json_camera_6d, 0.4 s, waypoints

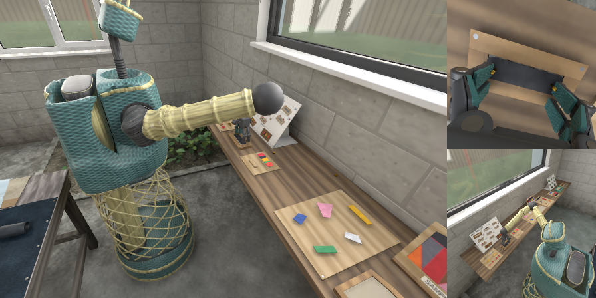R 119 -77 1340, -1 82 57, -35 -54 77, 96. Base. Camera 733, 1 -82 -57
{"arm": {"position": [0.119, -0.077, 1.340], "rotation": [-0.936, 0.195, -0.294, -0.353, -0.538, 0.766], "gripper": 0.096}, "base": [0.000, 0.000, 0.000]}

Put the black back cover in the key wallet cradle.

{"arm": {"position": [0.119, -0.075, 1.341], "rotation": [-0.936, 0.195, -0.294, -0.353, -0.538, 0.765], "gripper": 0.090}, "base": [0.000, 0.000, 0.000]}
